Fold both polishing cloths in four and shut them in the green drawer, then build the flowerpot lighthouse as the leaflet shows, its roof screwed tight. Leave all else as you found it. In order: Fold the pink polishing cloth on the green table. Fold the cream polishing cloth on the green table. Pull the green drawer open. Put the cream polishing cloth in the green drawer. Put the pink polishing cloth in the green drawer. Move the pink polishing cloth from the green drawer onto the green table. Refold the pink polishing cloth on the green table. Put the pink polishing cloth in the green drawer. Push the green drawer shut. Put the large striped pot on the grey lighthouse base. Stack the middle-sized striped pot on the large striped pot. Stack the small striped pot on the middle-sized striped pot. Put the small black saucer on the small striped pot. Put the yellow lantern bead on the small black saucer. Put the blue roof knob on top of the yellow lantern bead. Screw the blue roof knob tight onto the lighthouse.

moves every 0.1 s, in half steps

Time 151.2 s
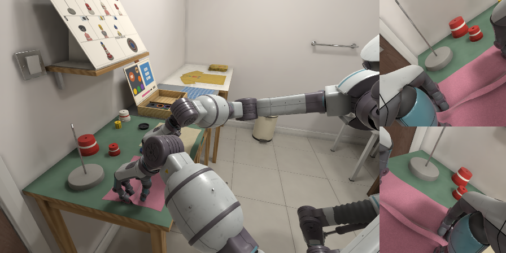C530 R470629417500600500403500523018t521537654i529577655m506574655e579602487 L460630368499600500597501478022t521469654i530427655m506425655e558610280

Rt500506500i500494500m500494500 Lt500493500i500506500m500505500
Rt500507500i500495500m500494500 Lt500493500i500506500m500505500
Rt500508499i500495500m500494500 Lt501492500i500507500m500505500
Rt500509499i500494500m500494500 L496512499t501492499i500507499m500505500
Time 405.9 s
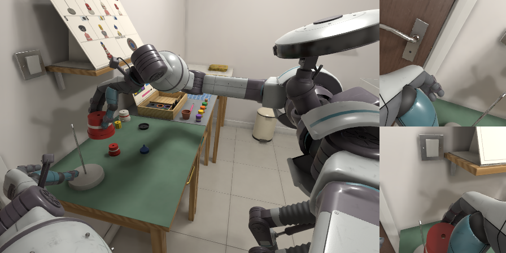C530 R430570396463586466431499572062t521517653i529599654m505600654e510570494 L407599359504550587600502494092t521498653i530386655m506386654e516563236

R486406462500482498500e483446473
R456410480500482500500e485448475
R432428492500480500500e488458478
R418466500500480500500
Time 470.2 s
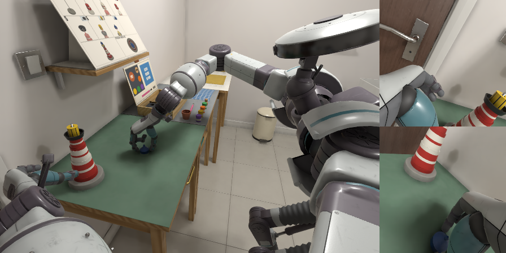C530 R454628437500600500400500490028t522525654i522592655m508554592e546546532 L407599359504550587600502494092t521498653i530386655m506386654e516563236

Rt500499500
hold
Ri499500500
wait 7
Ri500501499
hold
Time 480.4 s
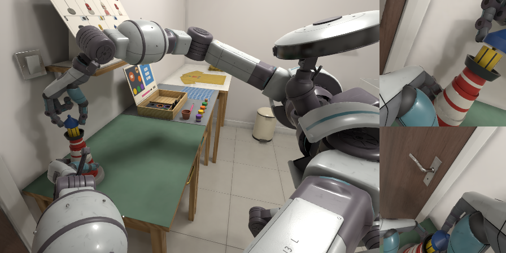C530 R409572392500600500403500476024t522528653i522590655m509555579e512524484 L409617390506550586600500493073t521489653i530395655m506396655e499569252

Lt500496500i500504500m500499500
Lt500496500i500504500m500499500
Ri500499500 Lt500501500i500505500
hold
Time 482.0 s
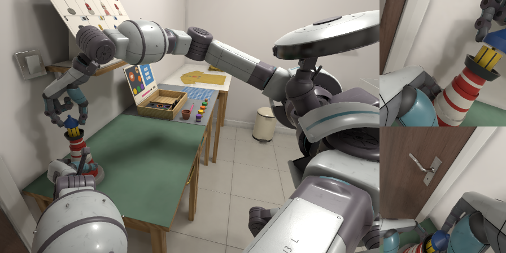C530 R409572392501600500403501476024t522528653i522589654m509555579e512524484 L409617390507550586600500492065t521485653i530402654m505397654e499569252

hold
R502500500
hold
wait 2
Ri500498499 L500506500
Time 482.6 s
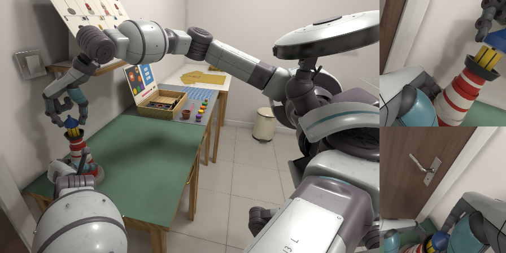C530 R409572392500600500403500476024t522528653i522589655m509555579e512524484 L409617390507550586600500492065t521485653i530402654m505397654e499569252

L500512500
L500516500
L500518500
hold
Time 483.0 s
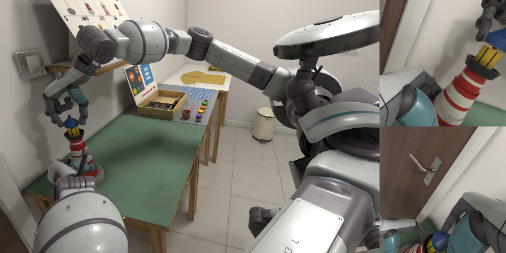C530 R409572392500600500403500476024t522528653i522590654m509555579e512524484 L409617390506550587600501492065t523485653i530402654m506397654e499569252

hold
Rt499502500i500501500m500499514 L500520500t499472495
Rt500503500
L500522500
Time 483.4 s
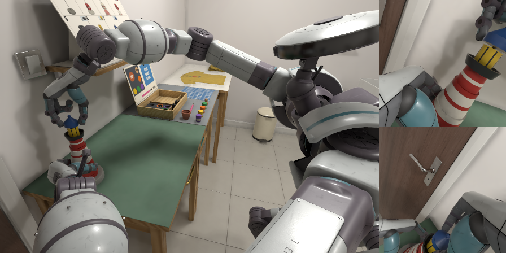C530 R410571392500600500403500476022t522530653i522591655m509554591e512524484 L409618390506550587600501492065t523485653i530402654m506397654e499570252

Rt500503500
Lt500472496
Rt500498500 L500524500
Rt500503499i500495499m500500499
Rt500508498i501490498m500500496
Rt501513498i502486498
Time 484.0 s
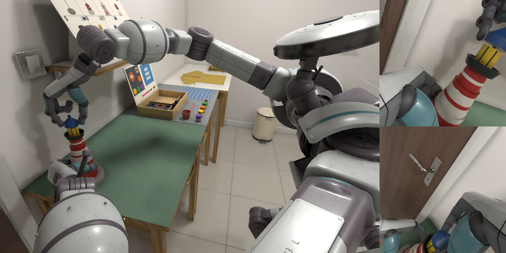C530 R410571392500600500403500476020t522532652i522590654m509554590e512524484 L409618390506549587600502492065t524485653i531402654m506397654e499570252

Rt501512498m500500496
Rm500500496
Rm500500496
Rm500500496
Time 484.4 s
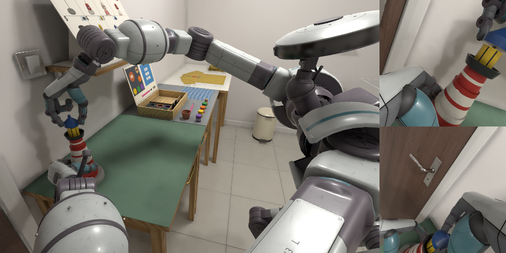C530 R410571392500600500403500476019t522532653i522590654m509554585e512524484 L409618390506549587600502492065t524485653i531402654m506397654e499570252

Ri501487498m500500496
hold
Rm500500496
hold
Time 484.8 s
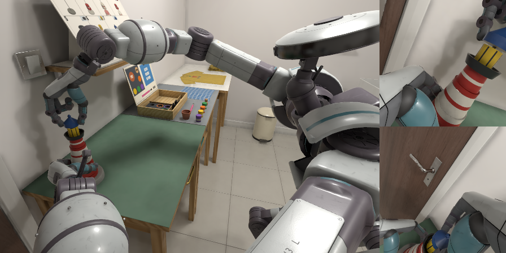C530 R410571392500600500403500476019t522532653i522589655m509555581e512524484 L409618390506549587600502492065t524485653i531402654m506397654e499570252

hold
Rt501512497m500501498
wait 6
R494504501
hold
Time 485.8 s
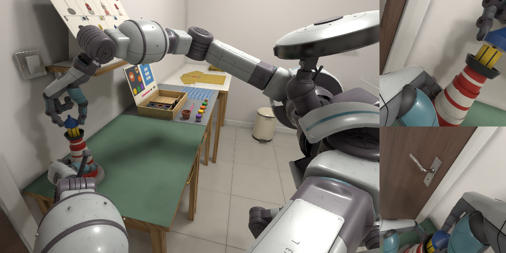C530 R409571392500600500403500476020t522532653i522589655m509555578e512524484 L409618390506549587600502492065t524485653i531402654m506397654e499570252

hold
R494504501500500500500t501515496i502485497
Rt501503499i501497499m500500502
Rt500495500i500505500m500500503 L500524500
R496504501t495496500i504505500m500500504
Rt486500500i512502500m500500503
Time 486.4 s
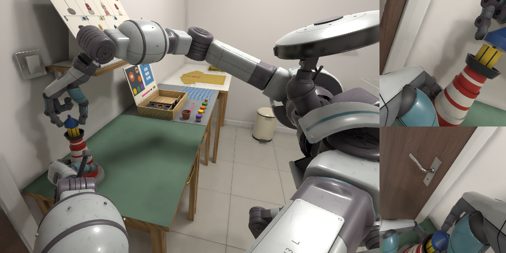C530 R409572392500600500403500476026t519528653i524593655m509555582e512524484 L409618390506549587600502492065t524485653i531402654m506397654e499570252

Rt479506500i519494500m500500503
Rt479511500i520489500
Rt488512500i512489500m500500502
Rt500514500i501488499
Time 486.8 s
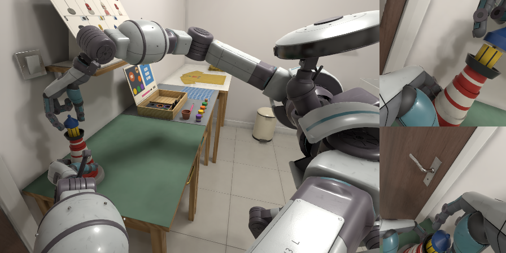C530 R409572392500600500403500476010t497538653i546582655m509555584e512524484 L409618390506549587600502492065t524485653i531402654m506397654e499570252

Rt510516499i493486497m500500502
Rt513515499i492485496
Rt513509500i493490497
Rt514507500i493491497
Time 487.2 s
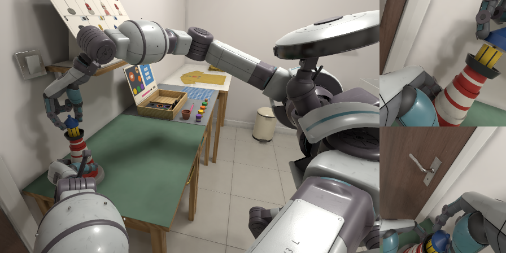C530 R409572392500600500403500476005t501542653i542579654m509555586e512524485 L409618390506549587600502492065t524485653i531402654m506397654e499570252

Rt515507499i492492497
Rt516508498i491491497
Rt516509497i490491497m500500501
Rt517511496i490490496
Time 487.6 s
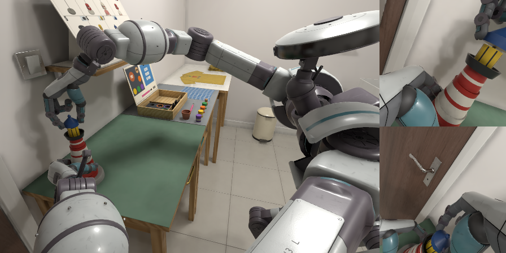C530 R409572392500600500403500476015t509535653i534585655m509555586e512524485 L409618390506549587600502492065t524485653i531402654m506397654e499570252

Rt516513496i490489496
Rt515515496i492487497
Ri495486497
Rt504498499i497503500
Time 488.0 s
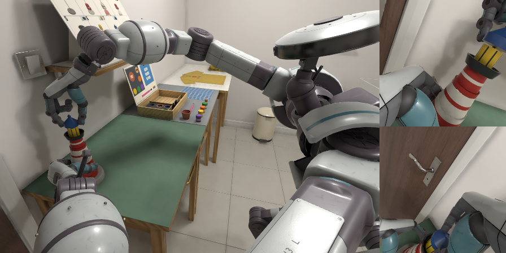C530 R409572392500600500403500476019t521532654i522588655m509555587e512524485 L409618390506549587600502492065t524485653i531402654m506397654e499570252

R497502497t501495499i499506500
Rt499496499i502506500
Rt491499500i509502500
Rt482505500i517496500
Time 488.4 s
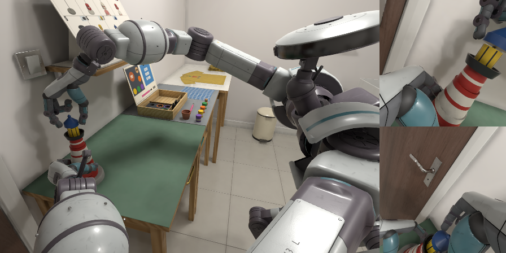C530 R409572392500600500403500476026t517528653i527593655m509555587e512524484 L409618390506549587600502492065t524485653i531402654m506397654e499570252

Rt478510500i521490500
Rt484512500i516489500
Rt495512500i506488499
Rt507515500i496487498
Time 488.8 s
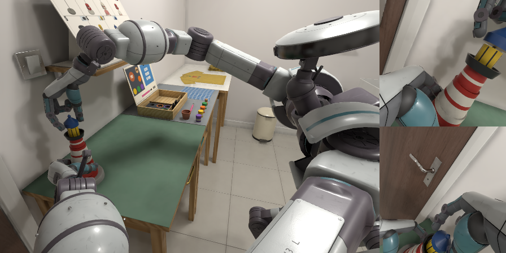C530 R409572392500600500403500476007t498540653i545580654m509555587e512524484 L409618390506549587600502492065t524485653i531402654m506397654e499570252

Rt512516499i491485497
Rt513510500i493490498
Rt513508499i493491497
Rt514508499i492492497
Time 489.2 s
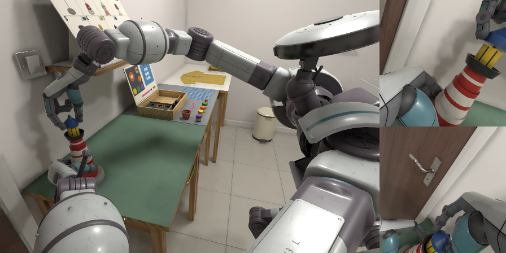C530 R409572392500600500403500476007t502540653i542579655m509555587e512524484 L409618390506549587600502492065t524485653i531402654m506397654e499570252

Rt515509498i491492496
Rt516510497i490492496
Rt516511496i490491496
Rt517513496i491489497
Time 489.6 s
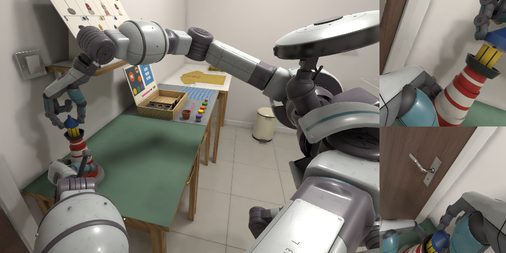C530 R409572392500600500403500476017t511533653i531586654m509555587e512524485 L409618390506549587600502492065t524485653i531402654m506397654e499570252

Rt515514496i492488497
Rt513516495i494487497
Rt505500499i495502500
Rt502497499i498505500
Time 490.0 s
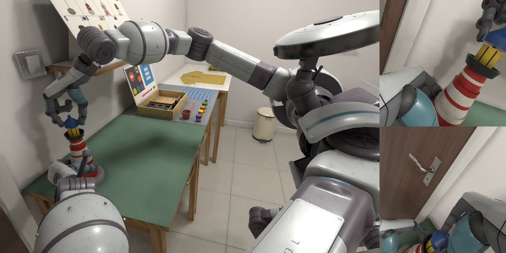C530 R409572392500600500403500476021t521530653i522589655m509555587e512524485 L409618390506549587600502492065t524485653i531402654m506397654e499570252

Rt500496499i500506500
Rt495498500i506504500
Rt485502500i514499500
Rt479508500i521492500
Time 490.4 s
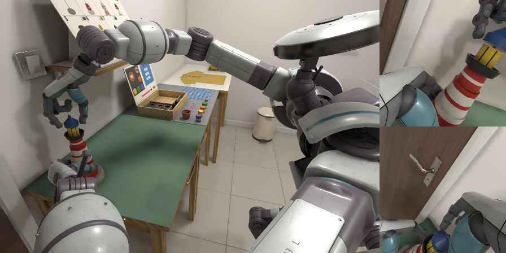C530 R409572392500600500403500476025t512529653i532592655m509555587e512524484 L409618390506549587600502492065t524485653i531402654m506397654e499570252

Rt480512500i519489500
Rt490512500i510489500
Rt502514500i499487499
Rt511516499i492485497
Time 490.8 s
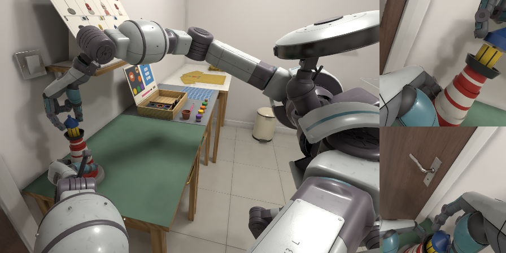C530 R409572392500600500403500476005t499542653i544578655m509555587e512524484 L409618390506549587600502492065t524485653i531402654m506397654e499570252

Rt514510500
Ri493491497
Rt514508500i493491497
Rt514508499i491492497
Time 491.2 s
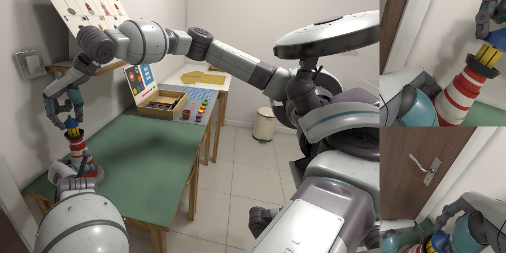C530 R409572392500600500403500476008t503540653i541580655m509555587e512524484 L409618390506549587600502492065t524485653i531402654m506397654e499570252

Rt516509497i491492496
Rt517510497i490491496
Rt517512496i490490496
Rt516514496i491489497
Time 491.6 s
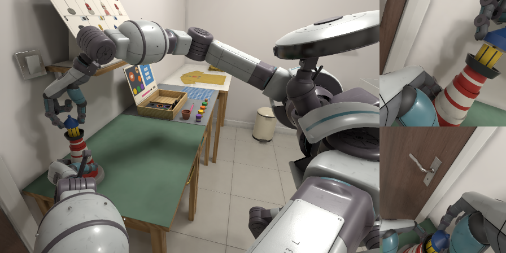C530 R409572392500600500403500476018t513533653i530586655m509555587e512524484 L409618390506549587600502492065t524485653i531402654m506397654e499570252

Rt515515496i493487497
R498502499t506500499i494502500
Rt503498499i497504500
Rt501496499i499506500
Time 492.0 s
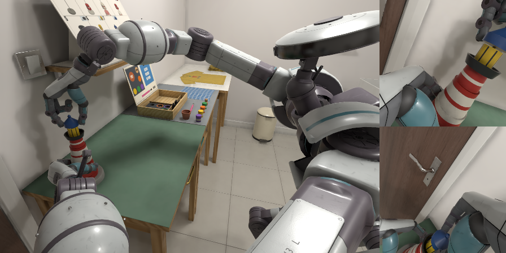C530 R409572392500600500403500476023t520530653i522590655m509555587e512524485 L409618390506549587600502492065t524485653i531402654m506397654e499570252

Rt498497500i503504500
Rt490500500i511501500
Rt481506500i519494500
Rt478511500i520490500
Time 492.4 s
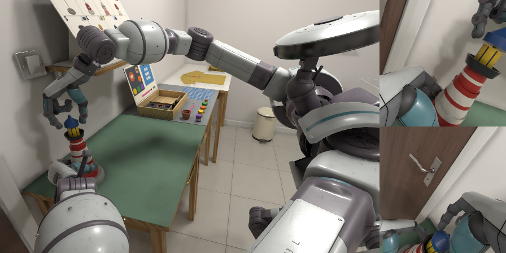C530 R409572392500600500403500476022t507530653i537590655m509555587e512524484 L409618390506549587600502492065t524485653i531402654m506397654e499570252

Rt485512500i513489500
Rt498513500i503488499
Rt509515500i495486498
Rt512515499i492485496
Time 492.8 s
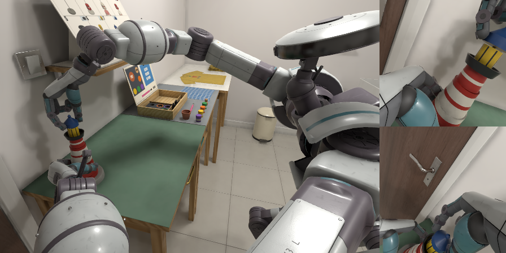C530 R409572392500600500403500476004t500542653i544578654m509555587e512524484 L409618390506549587600502492065t524485653i531402654m506397654e499570252

Rt513509500i493490497
Rt513508499i493491497
Rt514507499i492492497
Rt515508498i491492497
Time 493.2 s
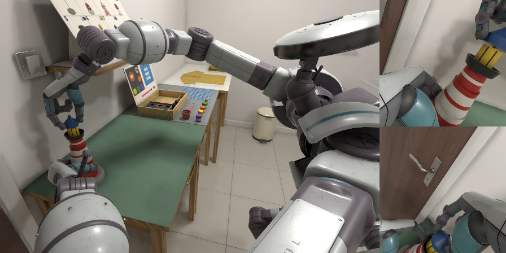C530 R409572392500600500403500476009t504539653i540581655m509555587e512524484 L409618390506549587600502492065t524485653i531402654m506397654e499570252

Rt516509497i490491496
Rt517511496i490490496
Rt516513496i490489496
Rt515515496i492488497
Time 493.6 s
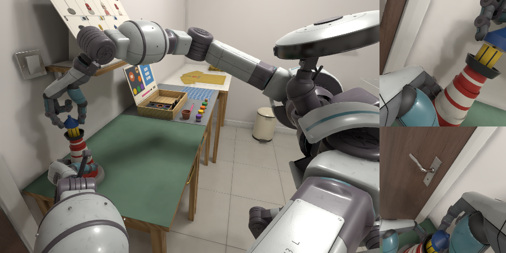C530 R409572392500600500403500476019t515532653i527587654m509555587e512524485 L409618390506549587600502492065t524485653i531402654m506397654e499570252

Rt513516496i495487497
Rt504499499i496503500
Rt502496499i499505500
Rt499496499i501506500
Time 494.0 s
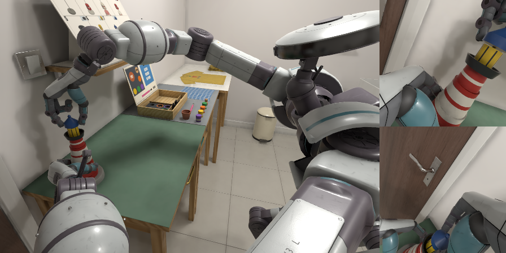C530 R409572392500600500403500476024t521529653i522591654m509555587e512524485 L409618390506549587600502492065t524485653i531402654m506397654e499570252

Rt493498500i508503500
Rt484503500i516498500
Rt478509500i520491500
R496504501t481512499i517489500
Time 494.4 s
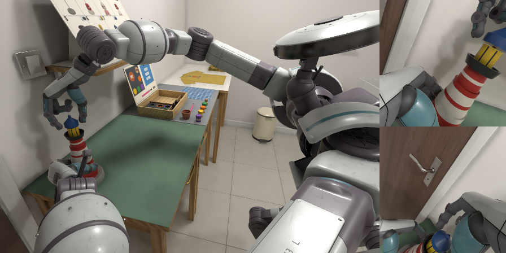C530 R409572392500600500403500476019t503532653i541588655m509555587e512524484 L409618390506549587600502492065t524485653i531402654m506397654e499570252

Rt492513500i507488500
Rt504514500i497487498
Rt512516500i492485497
Rt514510500i493490497
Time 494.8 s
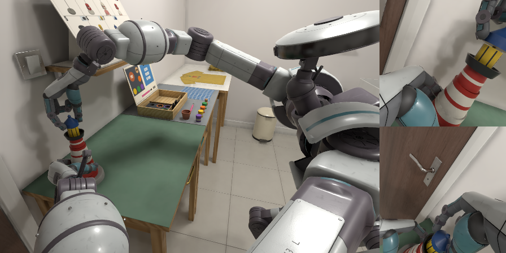C530 R409572392500600500403500476004t500543653i543578654m509555587e512524484 L409618390506549587600502492065t524485653i531402654m506397654e499570252

Rt513508500
Rt514507499i493491497
Rt514508498i491491496
Rt516509497i490492496
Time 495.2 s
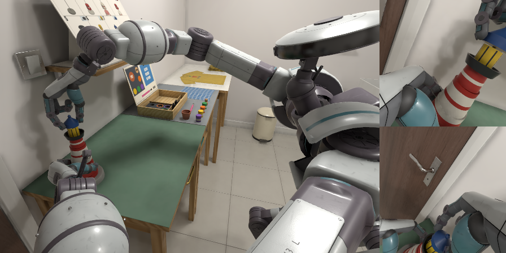C530 R409572392500600500403500476010t505538653i538582655m509555587e512524485 L409618390506549587600502492065t525485653i531402654m506397654e499570252

Rt517510497i490491497
Rt517512497i490490497
Rt516514496i491488497
Rt514515496i493487497
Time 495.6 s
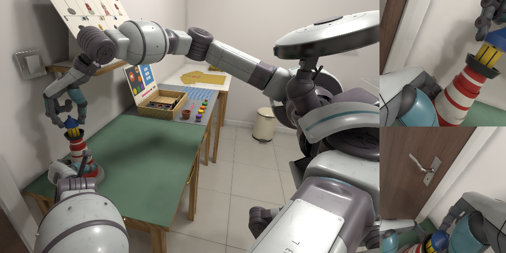C530 R409572392500600500403500476019t517532654i526587655m509555587e512524485 L409618390506549587600502492065t524485653i531402654m506397654e499570252

Rt506500499i494502500
Rt503497499i498505500
Rt501496499i500506500
Rt497497500i505504500
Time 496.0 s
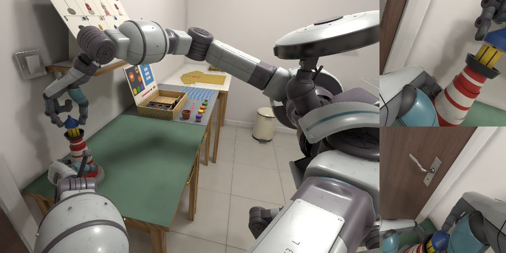C530 R409572392500600500403500476025t521528653i522592655m509555587e512524485 L409618390506549587600502492065t525485653i531402654m506397654e499570252

Rt487501500i512500500
Rt479507500i519493500
Rt479512500i520489500
Rt488512500i512489500
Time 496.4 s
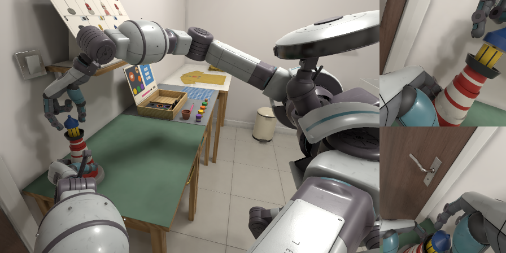C530 R409572392500600500403500476015t499535653i544585655m509555587e512524484 L409618390506549587600502492065t525485653i531402654m506397654e499570252

Rt500513500i501488499
Rt510515500i493486497
Rt512515499i491485496
Rt513509500i493490497
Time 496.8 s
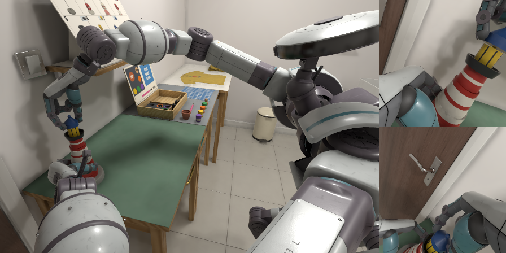C530 R409572392500600500403500476004t500542653i543578655m509555587e512524484 L409618390506549587600502492065t525485653i531402654m506397654e499570252

Rt514508500i493491497
Rt515508499i492492497
Rt516509497i491492496
Rt516510497i490491496
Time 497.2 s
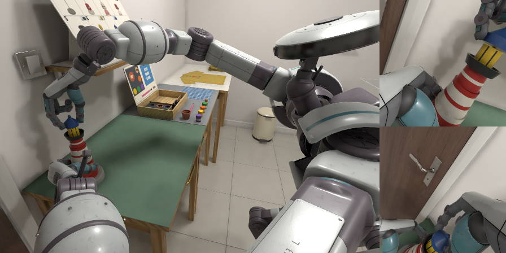C530 R409572392500600500403500476012t507537653i537583655m509555587e512524485 L409618390506549587600502492065t525485653i531402654m506397654e499570252

Rt517511496i490490496
Rt516513496i491489497
Rt515515496i493487497
Ri495487497
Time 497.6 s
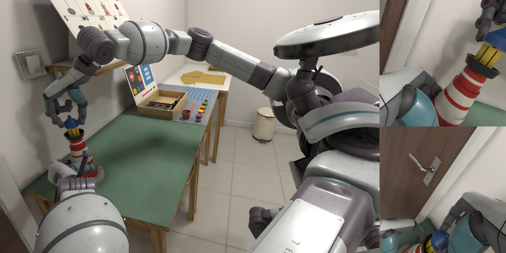C530 R409572392500600500403500476019t519532654i524587655m509555587e512525485 L409618390506549587600502492065t525485653i531402654m506398654e499570252

Rt504499499i496503500
Rt501496499i498506500
Rt499496499i502506500
Rt491499500i509502500
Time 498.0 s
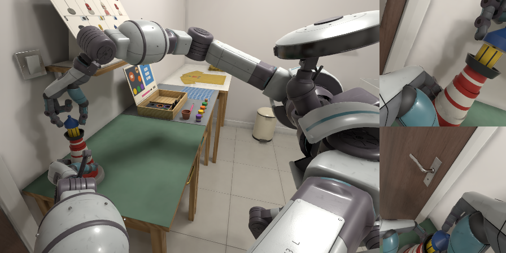C530 R409572392500600500403500476026t521528653i523593655m509555587e512524484 L409618390506549587600502492065t525485653i531402654m506397654e499570252

Rt482504500i517496500
Rt478510500i521490500
Rt484512499i516489500
Rt495513499i506489499
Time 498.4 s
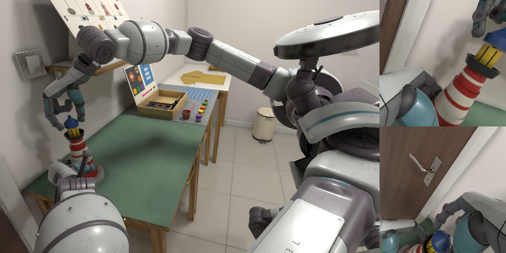C530 R409572392500600500403500476012t498537653i546583655m509555587e512524484 L409618390506549587600502492065t525485653i531402654m506397654e499570252

Rt506515500i496487498
Rt511515500i491485497
Rt513509501i493490498
Rt513508500i493491498
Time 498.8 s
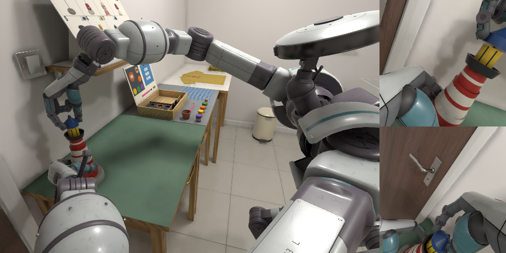C530 R409572392500600500403500476005t501542653i542579655m509555587e512524484 L409618390506549587600502492065t525485653i531402654m506397654e499570252

Rt515507499i493492497
Rt515508498i491492496
Rt516509497i490491496
Rt517511496i490491496
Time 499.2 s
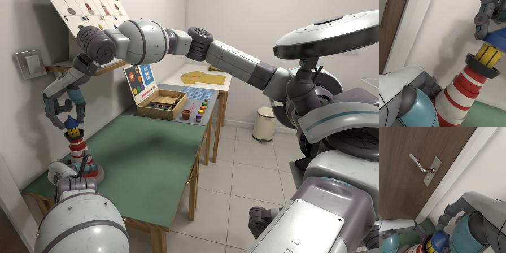C530 R409572392500600500403500476014t508535653i535584655m509555587e512524485 L409618390506549587600502492065t525485653i531402654m506398654e499570252

Rt516512496i490489497
Rt515514496i492488497
Rt513516496i494487497
Rt505500499i496502500
